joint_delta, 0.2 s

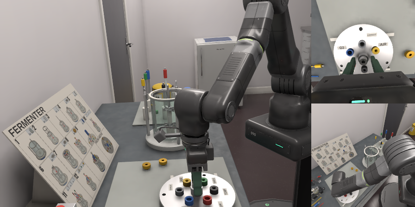R joints -23 51 71 0 58 52, 622 174 55, 0 0 -100, -48 -88 0, 46. Torso joints 447. Base. Camera 985 719 512, -41 -85 -32, -89 46 -8

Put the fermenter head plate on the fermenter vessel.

R500510504500485500500 B500500500
